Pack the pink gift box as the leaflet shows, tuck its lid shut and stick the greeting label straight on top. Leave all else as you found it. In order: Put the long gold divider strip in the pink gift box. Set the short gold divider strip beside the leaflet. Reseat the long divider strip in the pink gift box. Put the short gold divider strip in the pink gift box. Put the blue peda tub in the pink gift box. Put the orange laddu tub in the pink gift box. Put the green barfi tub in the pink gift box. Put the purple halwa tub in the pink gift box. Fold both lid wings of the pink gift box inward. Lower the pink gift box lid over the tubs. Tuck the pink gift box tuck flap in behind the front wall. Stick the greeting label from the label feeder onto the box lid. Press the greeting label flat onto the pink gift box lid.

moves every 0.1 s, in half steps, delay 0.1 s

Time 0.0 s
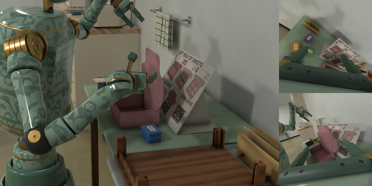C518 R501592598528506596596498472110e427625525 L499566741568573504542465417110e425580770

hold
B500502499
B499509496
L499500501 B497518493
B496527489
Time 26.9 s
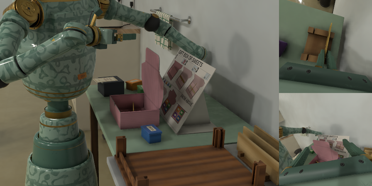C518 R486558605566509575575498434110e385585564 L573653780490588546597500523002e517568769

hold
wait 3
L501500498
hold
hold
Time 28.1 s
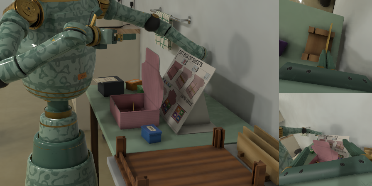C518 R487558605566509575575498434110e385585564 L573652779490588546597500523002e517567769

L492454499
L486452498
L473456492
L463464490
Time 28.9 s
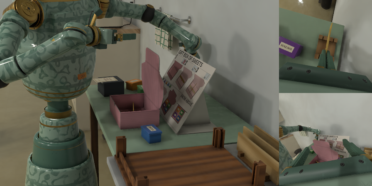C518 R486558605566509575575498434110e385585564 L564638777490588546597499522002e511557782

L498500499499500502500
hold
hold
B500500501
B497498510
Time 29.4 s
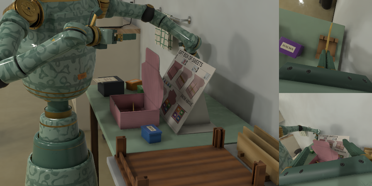C518 R486558605566509575575498434110e385585564 L564638777490588545597500522002e511557782

B492494527
B486490545
B483487556
B482486561
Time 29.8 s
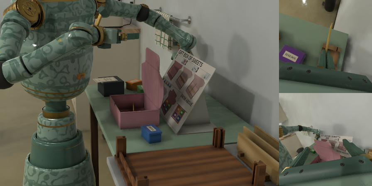C518 R489558610560509579580498440110e391585562 L554638788486588545596500529002e501557789

B483486559
B486489548
B490493532
hold
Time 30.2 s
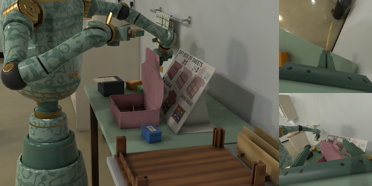C518 R492558625545509589589498455110e404585560 L525638810479589542589500545002e471557803

hold
hold
hold
hold
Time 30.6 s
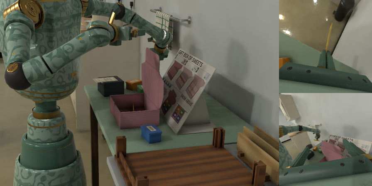C518 R492558625544509589590498456110e405585560 L524638812478588541589500546002e471557803

L489496478500508500500
L482492452502518501500
L472488429503526503500
L465486413503532503500
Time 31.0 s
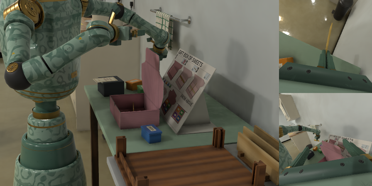C518 R492558626544509589590498456110e404585560 L522638807481588543591499541002e470557804

L459486401503536503500
L456488401502536504500
L454490401502536504500
L451490402502536504500
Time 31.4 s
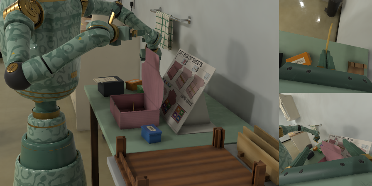C518 R492558625544509589590498456110e404585560 L514635788492587549599499517002e469556805

L451490402502538504500
L449492400499538504500
L449494400499538504500e538512466
L449494400499538504500e545512457
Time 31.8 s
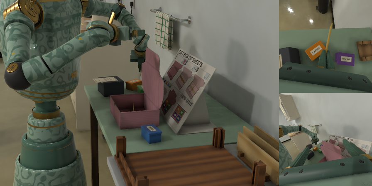C518 R492558625544509589590498456110e404585560 L503633764506587550599501487002e475559799

L449492400499538504500
L452492400497538503500
L456494401497538503500
L458496399497538503500
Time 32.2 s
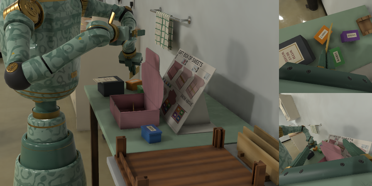C518 R492558625544509589590498456110e404585560 L493631743518587546591503460002e486563786

L460494399497538503500
L465494397496538502500
L467494397496538502500
L470494397496538502500e530516393
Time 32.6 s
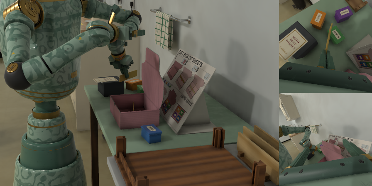C518 R492558625544509589590498456110e404585560 L485630722528588538577503436002e496565765

L475496398496538502500e517518399
L478498400496538502500e508518407
L483498399496538499500e500520413
L489500399496538499500e496524422
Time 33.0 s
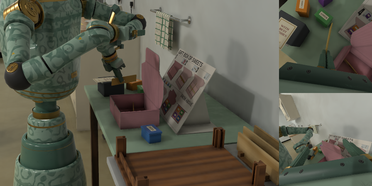C518 R492558625544509589590498456110e404585560 L480629700536589527556502417002e498569744

L496502399494538501500e494514428
L504504403496538499500
L513506408496540499500
L519510410496540499500
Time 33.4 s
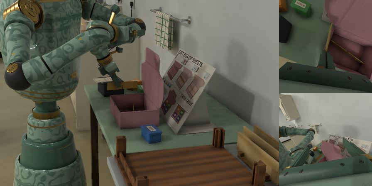C518 R492558625544509589590498456110e405585560 L479630682542589517535501406002e497571733

L528516417497538497500
L535518428498536496500
L531516445500528497500
L524512463498520499500
